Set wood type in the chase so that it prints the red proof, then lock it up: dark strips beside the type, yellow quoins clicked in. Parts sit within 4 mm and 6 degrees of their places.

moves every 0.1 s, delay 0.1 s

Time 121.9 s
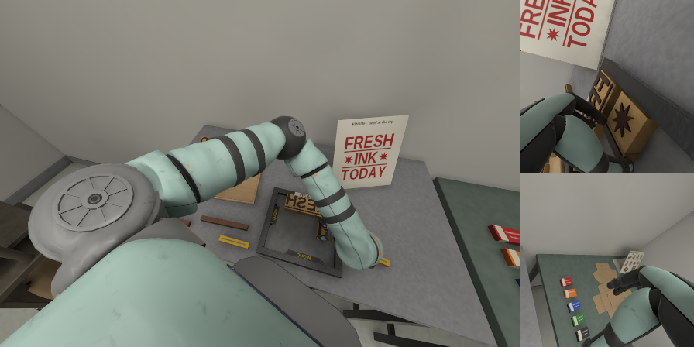C551 R620502266500600500597500525081t513490603i518589604m503590605e604487192 L548640304467594510472500404030t513491604i513434605m506462553e512559323 E535550

Lt500501500i500499500
L499499500t500501500i500498500
Lt500502500i500498500
Lt500504500i500495500m500500501
Lt500503500m500501505
Lt500501500m500502506
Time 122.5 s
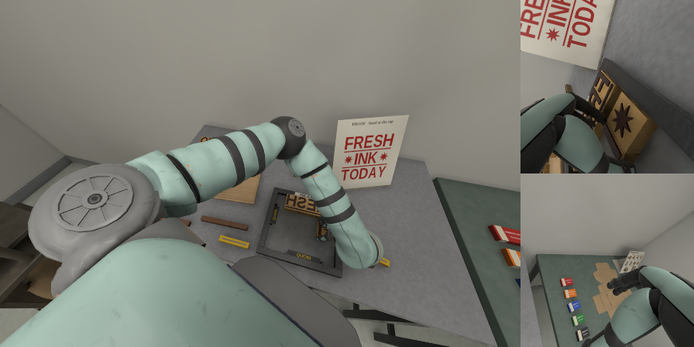C551 R620502266500600500597500525081t513490603i518589604m503590605e604487192 L548641304467594510472500404036t513494604i512429605m506462553e512559323 E535550

Lt500499500m500501506
L499498500m500500505
L499494500
L498490500
L497484502
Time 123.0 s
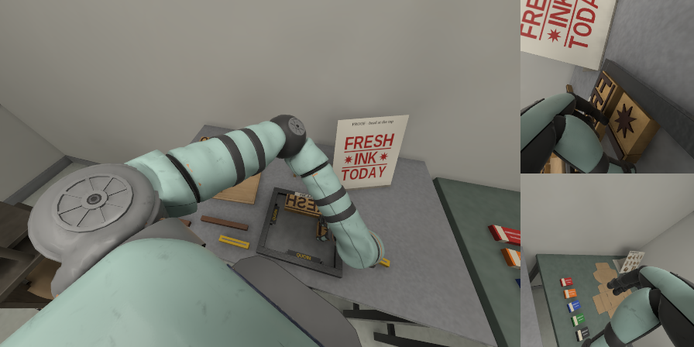C551 R620502266500600500597500525081t513490603i518589604m503590605e604487192 L548639304467594510472500404037t513495604i512427605m506464562e512558323 E535550

L494479507499499499500
L487480518499499498500e482487520
L480485529499498497500e472490526
L474490539499498497500e462492530
L470492545499498496500e453494531
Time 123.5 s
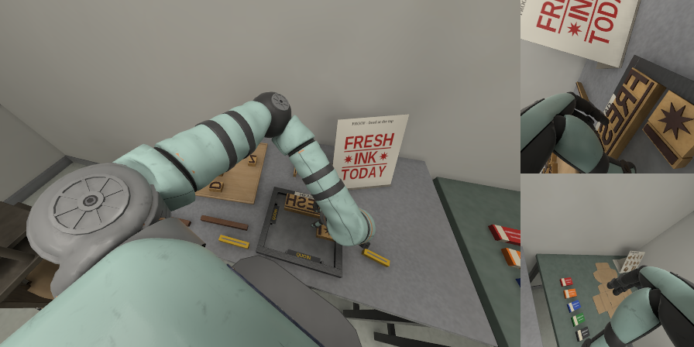C551 R620501266500600500597500525081t513490603i518589604m503590605e603487192 L542630314470595508474500403037t513495604i512427605m506464562e505551331 E535550

L468494546500497496500e449497528
L469494546500497496500
L470494546499497496500
L469494546499497496500
L469495546500497496500
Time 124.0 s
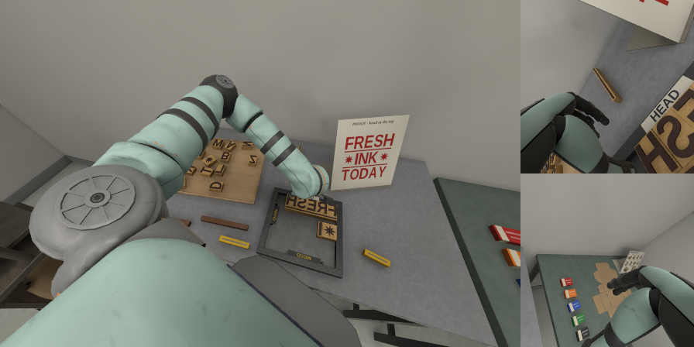C552 R620501266500600500597500525081t513490603i518589604m503590605e604487192 L527628337477597505478499402037t513495604i512427605m506464562e476548345 E535550

L469496546500497495500
L469497546500498495500
L469500546500498496500
L470502545500497496500
L470503545500497495500
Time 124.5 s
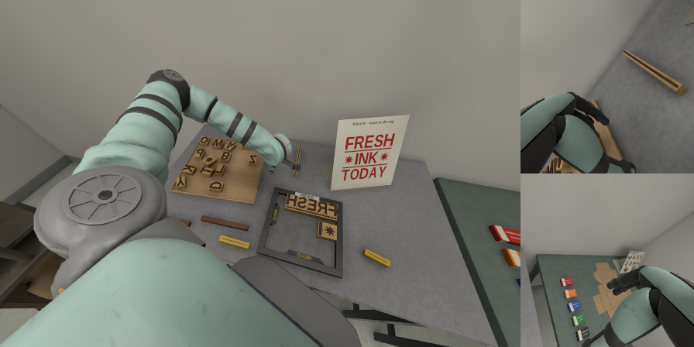C552 R620501266500600500597500525081t513490603i518589604m503590605e604487192 L509627366486599502484500401037t513495604i512427605m506464562e449546347 E535550

L470504546500498495500e476497495
L470503546500497495500
L470503545500497495500
L470503545500497495500
L471503543500498496500
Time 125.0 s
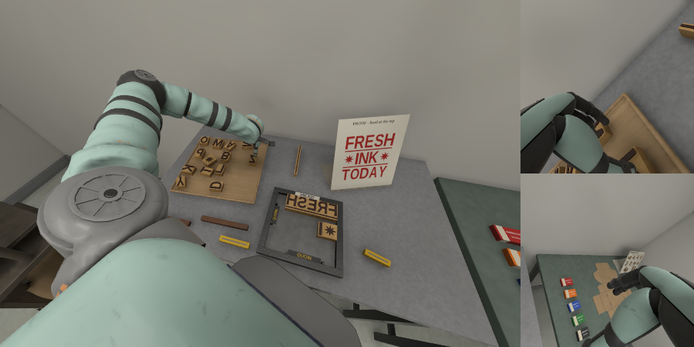C552 R620501266500600500597500525081t513490603i518589604m503590605e604487192 L493630391495600500489500401037t513495604i512427605m506464562e436545344 E535550

L474503538500498496500
L482501527500498497500
L490500516
L496499506
hold
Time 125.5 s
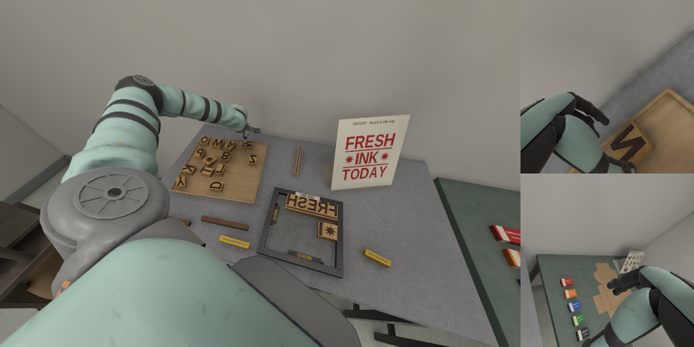C552 R620501266500600500597500525081t513490603i518589604m503590605e604487192 L483631407499600499492499400037t513495604i512427605m506464562e433547343 E535550

hold
hold
L500499499
hold
L500502499501500499500t499495500i500506500
L501508499
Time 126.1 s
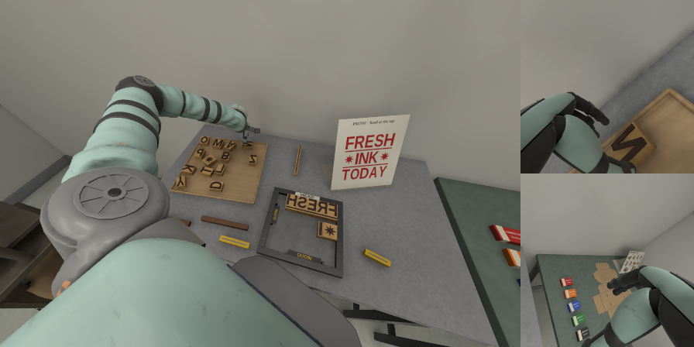C552 R620501266500600500597500525081t513490603i518589604m503590605e604487192 L483632407499600500492500400037t513495604i512427605m506464562e433547343 E535550

L501513499t500496500
L500514499500499500500t500499500i500502500e508508502
L500511499t501493500i501507500m500500499e508506502
L500506499t500499500i500501500m500500501
L500503498i500499500
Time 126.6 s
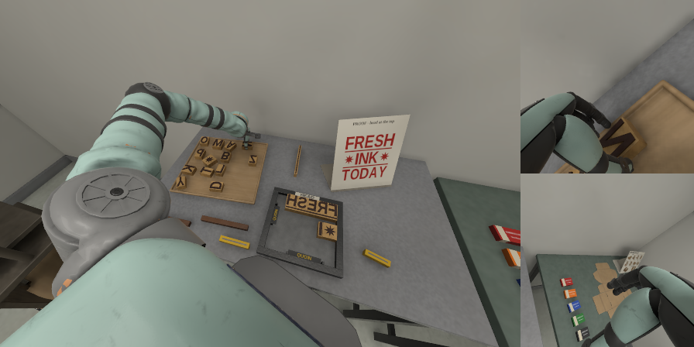C552 R620501266500600500597500525081t513490603i518589604m503590605e604487192 L483638407500600500493500400029t512490604i513433605m506464562e436551344 E535550

Lt500501500
hold
L499498499
hold
Lt500495500i500505500
hold
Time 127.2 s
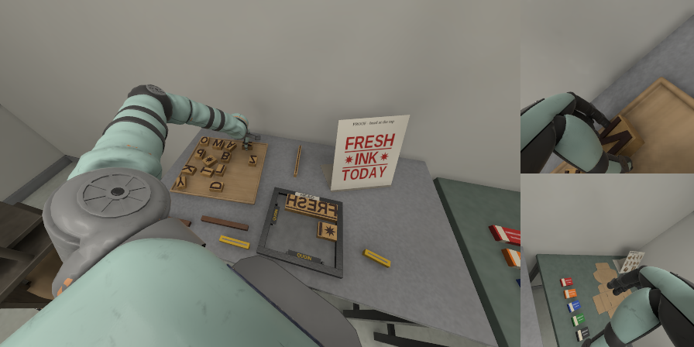C552 R620501266500600500597500525081t513490603i518589604m503590605e604487192 L483640407500600500493500400027t513488605i513433605m506464563e436552344 E535550

Lt500495500i500505500
Lt500499500i500501500
Lt501494499i501506499m500500499
Lt501487498i502513498m500500497
Lt501484496i502516496
Lm500500497
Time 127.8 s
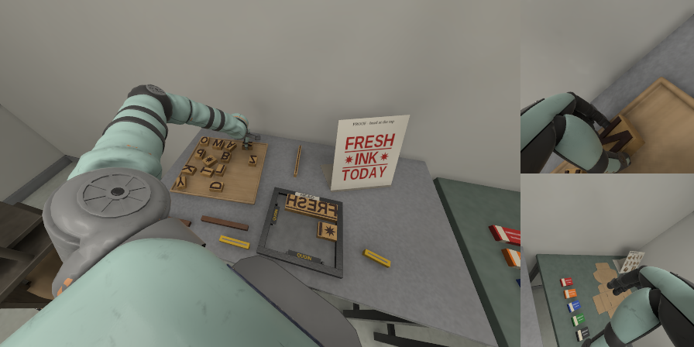C552 R620501266500600500597500525081t513490603i518589604m503590605e604487192 L483640407500600500493500400021t513484604i513438605m506463562e436552344 E535550

L500496499t501483496i501517496m500500497
L500493499i501516496
L500486499m500500497
L500479498
L502476494500503500500
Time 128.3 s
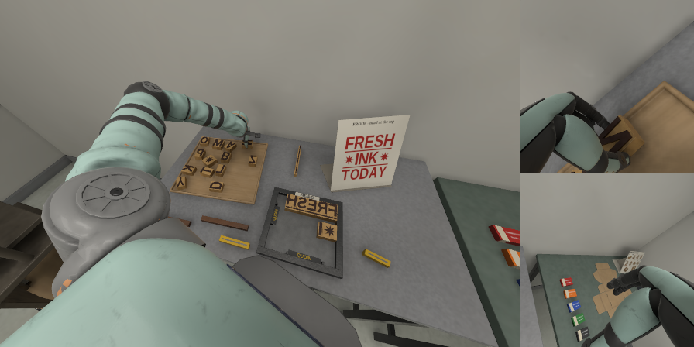C552 R620501266500600500597500525081t513490603i518589604m503590605e604487192 L483636407500600500493500400020t513484604i512439605m506463557e435550344 E535550

L506478488500506500500m500500498
L510482480500509500500
L515489472500514500500
L518494466500517500500m500499498
L519495463500518500500
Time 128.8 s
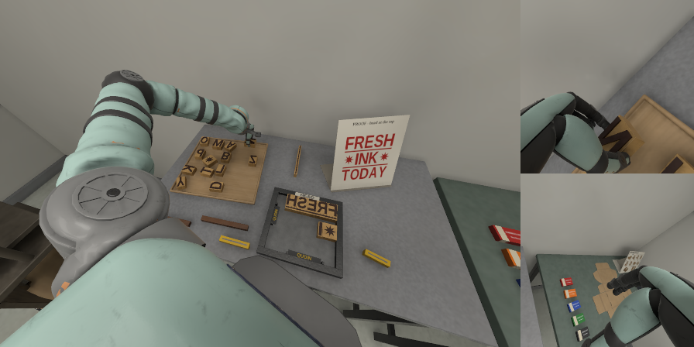C552 R620501266500600500597500525081t513490603i518589604m503590605e604487192 L488628399500600501478501402020t513484604i512439605m506463554e430544342 E535550

L519496462499519500500e496493498
L520496462499519500500
L520496463499518500500
L519496463499518499500
L519496462500519499500
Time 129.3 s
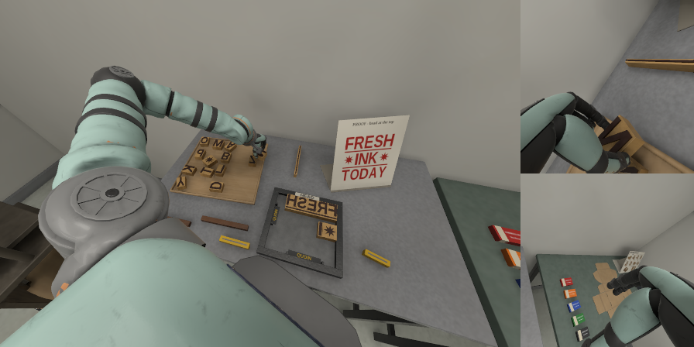C551 R620501266500600500597500525081t513490603i518589604m503590605e604487192 L500626378500600500443500418021t513484604i512439605m506462553e427541341 E535550

L519496462500519500500
L520497463499518500500
L520498463499518500500
L519499463500519500500e510500504
L519501463500519500500e512502505
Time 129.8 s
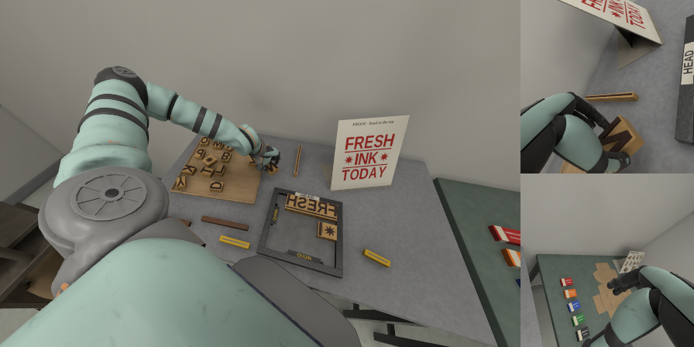C551 R620501266500600500597500525081t513490603i518589604m503590605e604487192 L509625359500600500420500440021t513484604i512439605m506462553e428542341 E535550

L519502463499518500500e516504506
L519504462499518500500e518504507
L520503463500518499500
L520503463500518500500
L519503463500519500500
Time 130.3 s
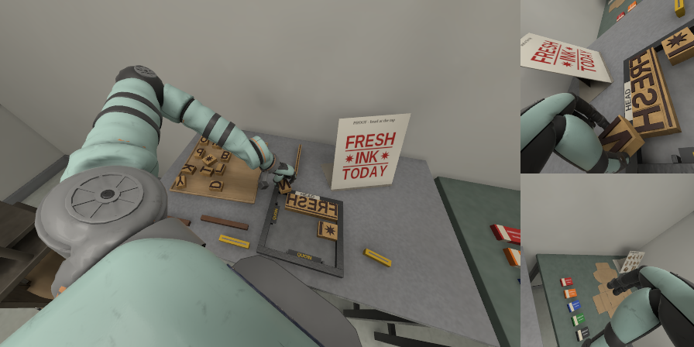C552 R620500266500600500597500525081t513490603i518589604m503590605e604487192 L521626337500600500403500474021t513484604i512439605m506462553e436543344 E535550

L518504463500519500500
L519504463499518500500
L519503463499518500500t500483496
L518503464500518500500
L517503467500517500500
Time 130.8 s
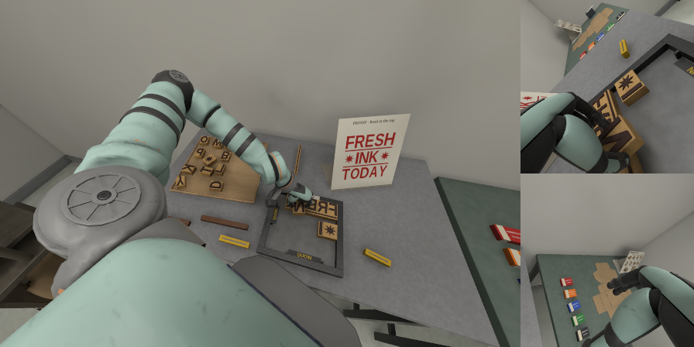C552 R620500266500600500597500525081t513490603i518589604m503590605e604487192 L532629317500600500400500510021t512484604i512439605m506462553e451546347 E535550

L514503473500513499500
L509501482500509499500
L504500489499505500500
hold
hold
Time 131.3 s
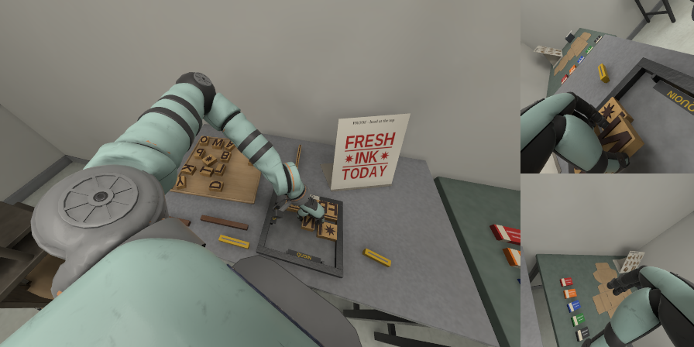C552 R620501266500600500597500525081t513490603i518589604m503590605e603487192 L537631306500600500404500528021t512484604i512439605m506462553e463547347 E535550

hold
L500505500
L500511500501499500500e502510499
L499514500e502513498
L499514499e502514498
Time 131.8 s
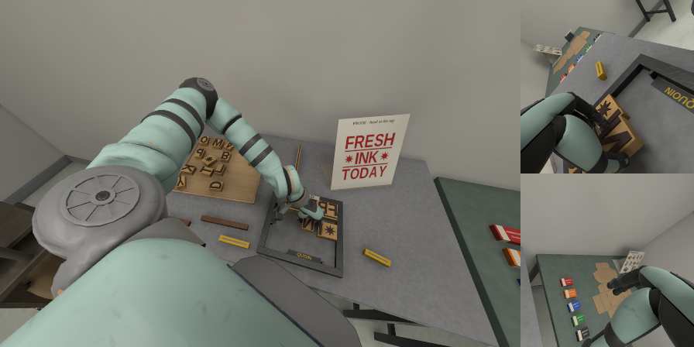C552 R620501266500600500597500525081t513490603i518589604m503590605e604487192 L538635307500600500404500527021t512484604i512439605m506462553e464550347 E535550

L499511499
L499506499
L499502500
hold
hold
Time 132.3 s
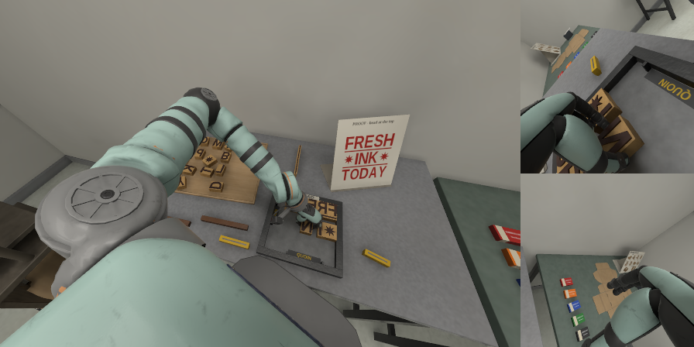C552 R620501266500600500597500525081t513490603i518589604m503590605e604487192 L538640307500600500404500527021t512484604i512439605m506462553e464555347 E535550

hold
L499499499t500491499i501508499
Lt501500500i500501500
Lt500501500i500499500
Lt500501500i500499500
Lt500502500i500498500
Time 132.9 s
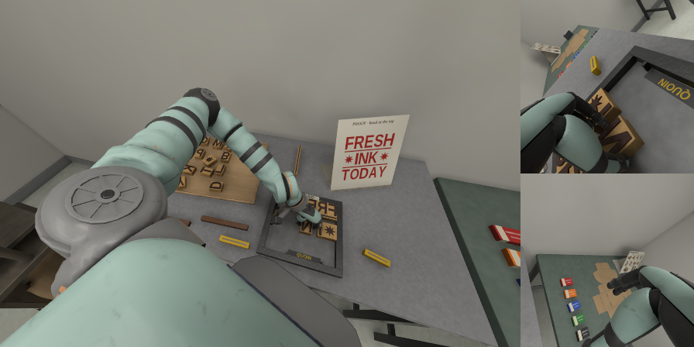C552 R620501266500600500597500525081t513490603i518589604m503590605e604487192 L538640307500600500404500527023t512485604i512437605m506462553e464555347 E535550

Lt500502500i500497500
Lt500503500
Lt500502500m500501503
Lm500501506
Lt501500500i501499500m500501507
L499498500499500497500
L499497500498500491500m500500504
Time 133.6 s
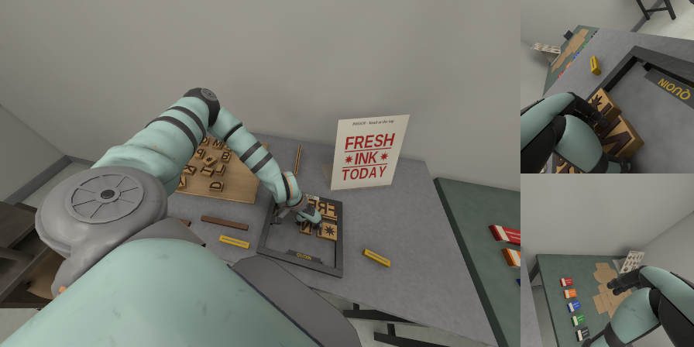C552 R620501266500600500597500525081t513490603i518589604m503590605e604487192 L538640307501600500404501527027t512488604i513433605m506464559e464555347 E535550

L498496500497500488500
L497496500496500487500
L497496500496500487500
L497496500497500487500
L500497499498500490500
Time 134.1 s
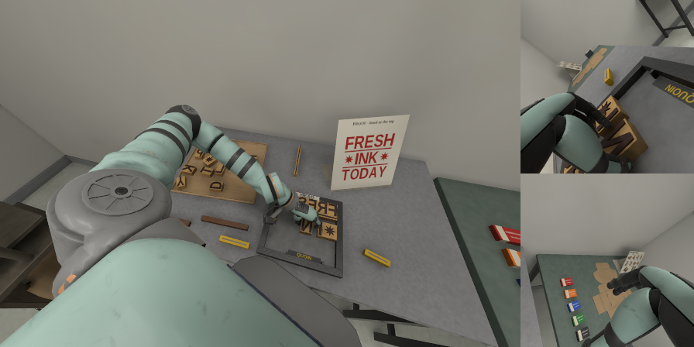C552 R620501266500600500597500525081t513490603i518589604m503590605e604487192 L538638307522597494406523526027t513488604i513433605m506464562e450565345 E535550

L506498497499500495500
L510499496
L511499496
L508499497
L503498499
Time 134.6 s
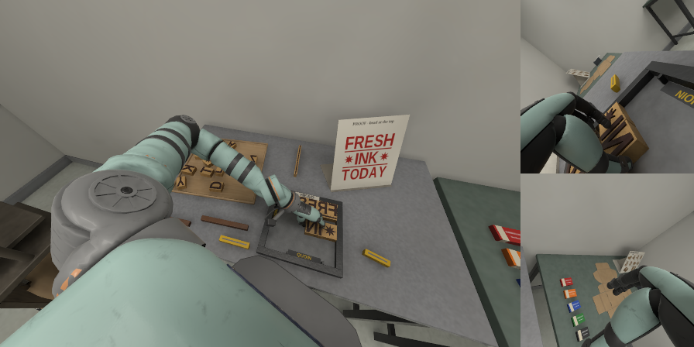C552 R620501266500600500597500525081t513490603i518589604m503590605e604487192 L542638306529595492408530526027t513488604i513433605m506464562e448571343 E535550

L499497499
L496496500
L496492500
L497486500
L498487500
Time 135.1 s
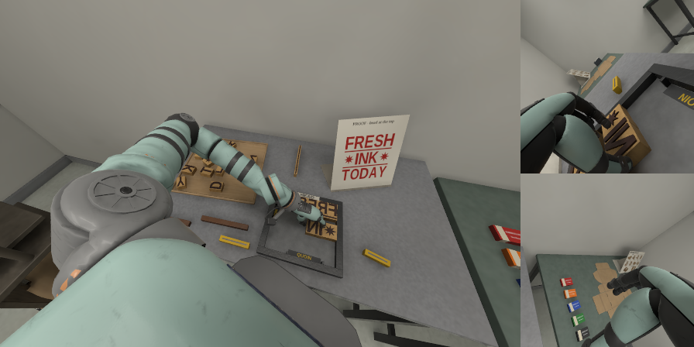C552 R620501266500600500597500525081t513490603i518589604m503590605e604487192 L542637306529595492408530526028t513489604i513433605m506464562e448570343 E535550

L499493499
hold
hold
L499496500500499500500t500503500i500497500
L499493500500498500500t500506500i500494500
L497491500501494500500
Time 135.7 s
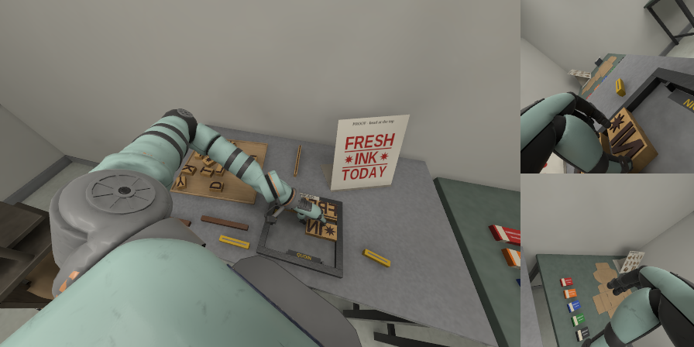C552 R620501266500600500597500525081t513490603i518589604m503590605e604487192 L541633306529595493408530525028t513489604i513432605m506464562e447567344 E535550

L495491501501490500500
L495494501501489500500
L495497501502489501500
L496498501502490501500
L496498500501490501500e496509496
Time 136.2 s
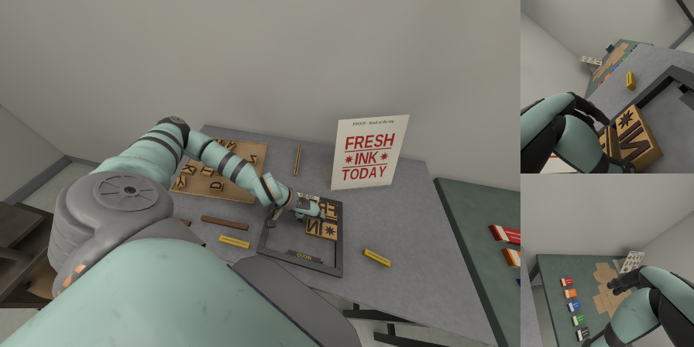C551 R620501266500600500597500525081t513490603i518589604m503590605e604487192 L539630307529596499405529510036t513494604i513427605m506464562e442572341 E535550

L496498500501490501500
L496498501501490500500
L496498501501490500500
L496498501501490501500
L495497500501491501500
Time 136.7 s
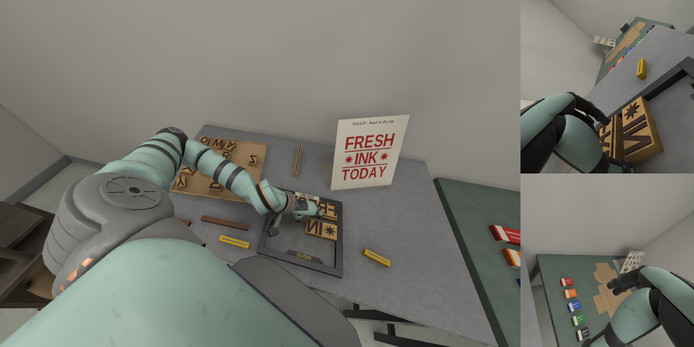C551 R620501266500600500597500525081t513490603i518589604m503590605e604487192 L537630308527596506404527492036t513494604i513427605m506464562e439578339 E535550

L495498500502491501500
L496498501502490501500
L496498501501490501500
L496498501501490501500
L496498501501490501500
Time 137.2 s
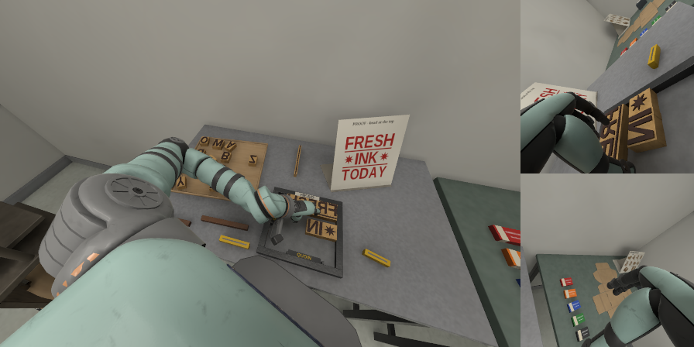C551 R620501266500600500597500525081t513490603i518589604m503590605e604487192 L535629309523597512406525475036t513494604i513427605m506464562e439584335 E535550

L496498501501491502500e504509496
L496498501501491502500e505509496
L496498501501490501500e504511494
L496498501501490501500
L496498501501490501500
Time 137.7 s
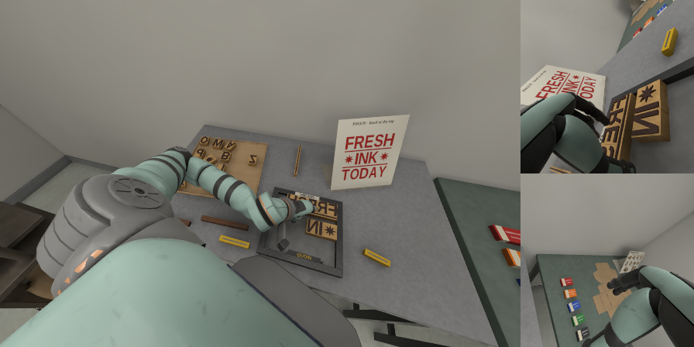C551 R620501266500600500597500525081t513490603i518589604m503590605e604487192 L533629310518597518412524459036t513494604i513427605m506464562e441590332 E535550

L496498500500490501500
L496498501500490501500
L496498501501491502500
L496498501501491502500
L496498501501490501500
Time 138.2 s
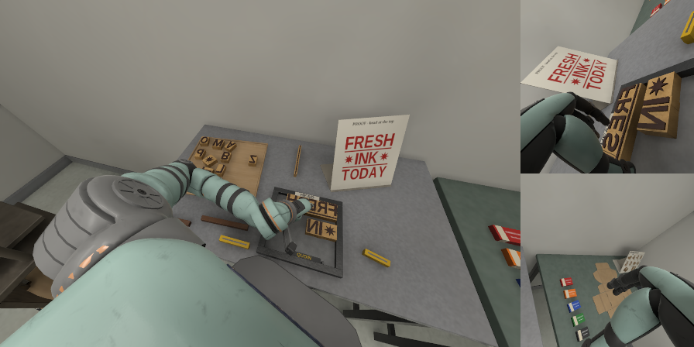C551 R620501266500600500597500525081t513490603i518589604m503590605e604487192 L531628311512597521421522443036t513494604i513427605m506464562e443597327 E535550

L496498501500490501500e506513489
L496498501500490501500
L496498502501490502500
L496498502501490502500
L496498501500490501500
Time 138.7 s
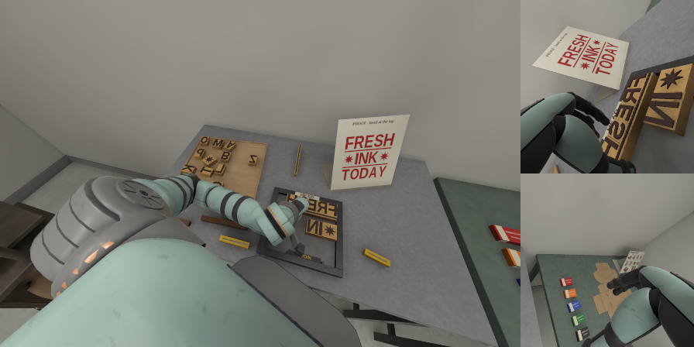C551 R620501266500600500597500525081t513490603i518589604m503590605e604487192 L529628313505597523432520429036t513494604i513427605m506464562e446605320 E535550

L495498501500490501500
L495498501500491502500
L496498501500491502500
L496498502501490501500e507511483
L496498502501490501500e507510483
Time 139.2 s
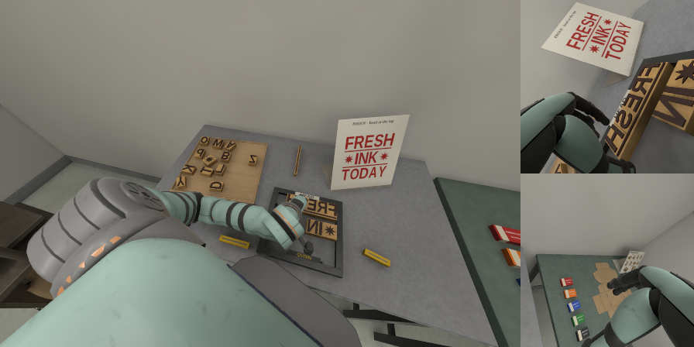C551 R620501266500600500597500525081t513490603i518589604m503590605e604487192 L527627314498597522446517418036t513494604i513427605m506464562e449613309 E535550

L496499501500491501500
L496498502500490501500
L495498502500490502500
L496498501500491502500
L496498501500491501500e510509475
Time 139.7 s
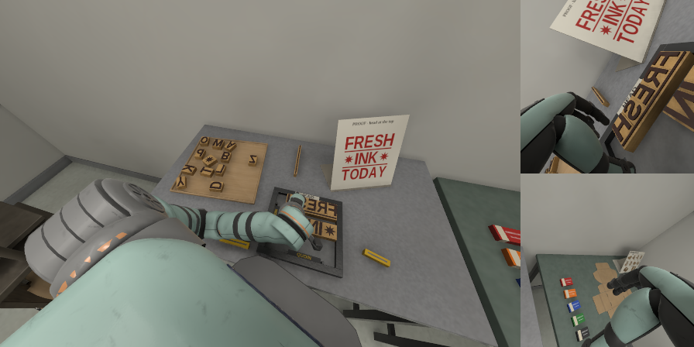C551 R620501266500600500597500525081t513490603i518589604m503590605e604487192 L525627315492597521460517410036t513494604i513427605m506464562e453619298 E535550

L495498502500490501500
L495498502500490501500
L496498502500490501500
L496498502500490501500
L495498502500491501500
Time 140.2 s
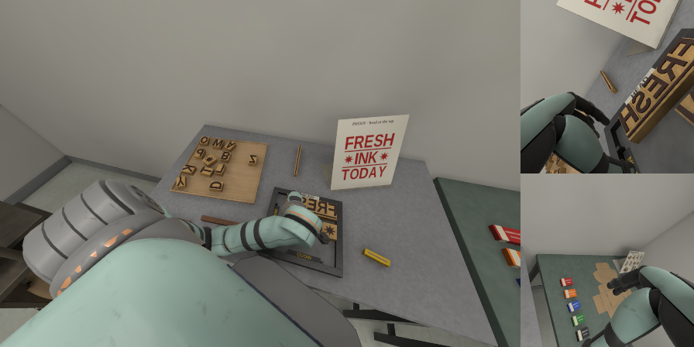C551 R620501266500600500597500525081t513490603i518589604m503590605e604487192 L523626316485597518479515403036t513494604i513427605m506464562e459623286 E535550

L495498502499491501500
L495498502499490501500
L495498502500490501500
L495498502500490501500
L492497504499487502500
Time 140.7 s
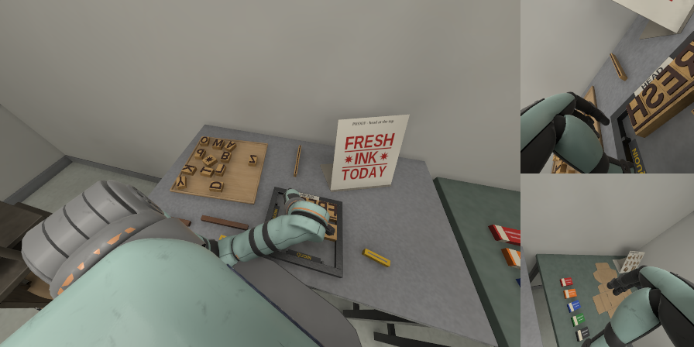C551 R620501266500600500597500525081t513490603i518589604m503590605e604487192 L521626317481597514495513401036t513494604i513427605m506464562e465624278 E535550

L488497506498483502500
L478498511498482502500
L471500515499484502500
L480500510500490501500
L492499504
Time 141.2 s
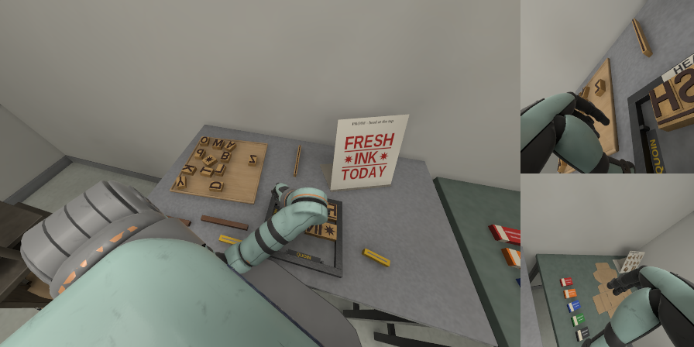C551 R620501266500600500597500525081t513490603i518589604m503590605e604487193 L511626322474597503526510404036t513494604i513427605m506464562e470623270 E535550

hold
hold
hold
hold
L478500511499493500500
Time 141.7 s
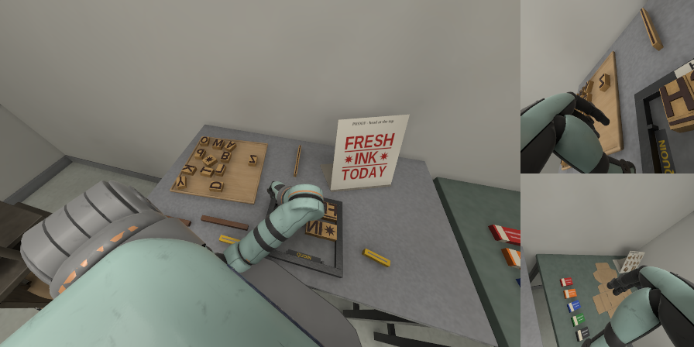C551 R620501266500600500597500525081t513490603i518589604m503590605e604487192 L510626323474597503529510405036t513494604i513427605m506464562e471623269 E535550

L457502523498486500500
L450502527498484501500
L449502527498484501500
L449502527498484501500e489501513
L449502526498484501500e489500516
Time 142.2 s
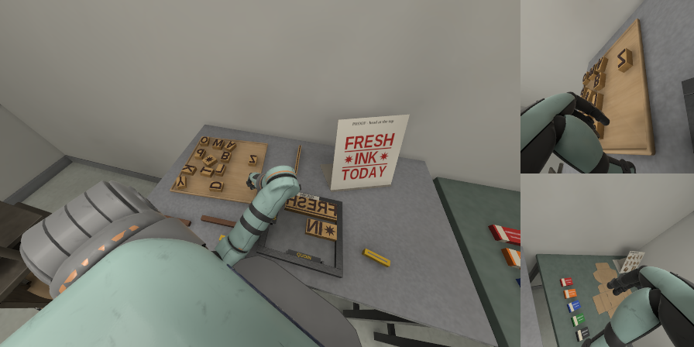C551 R620501266500600500597500525081t513490603i518589604m503590605e604487192 L490627334474596493549507413036t513494604i513427605m506464562e467624272 E535550

L450502526498483501500e491500518
L450501527498483501500e494499519
L449502527498484501500e497498520
L449502527499484501500
L449502526499484500500
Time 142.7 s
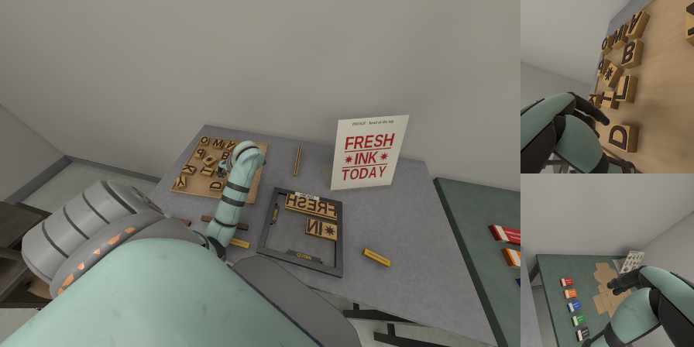C551 R620501266500600500597500525081t513490603i518589604m503590605e604487192 L463629348477595480574504433036t513494604i513427605m506464562e464623281 E535550

L449502526498484500500
L449502527498484500500
L450501527499484500500e479489533
L453501525499485500500e480488531
L457501522499487500500e488487529
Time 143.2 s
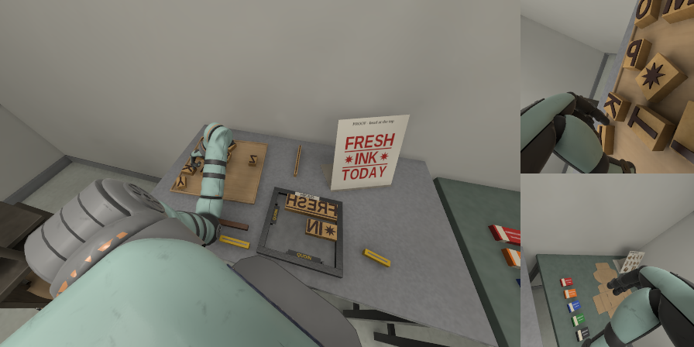C551 R620501266500600500597500525081t513490603i518589604m503590605e604487192 L439631361485594471590501456036t513494604i513427605m506464562e457619298 E535550

L468500516499491500500e494489521
L480499509500494500500e495492513
L491499503e497497506
hold
hold
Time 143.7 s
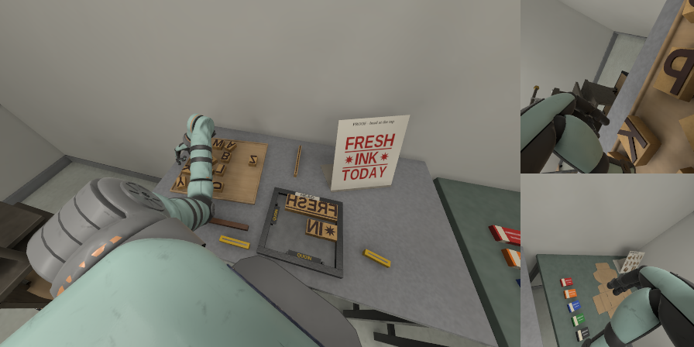C552 R620501266500600500597500525081t513490603i518589604m503590605e604487192 L422632370491594466596500474036t513494604i513427605m506464562e454614308 E535550

hold
hold
L499499500
L499502500
L499508500
L499512500
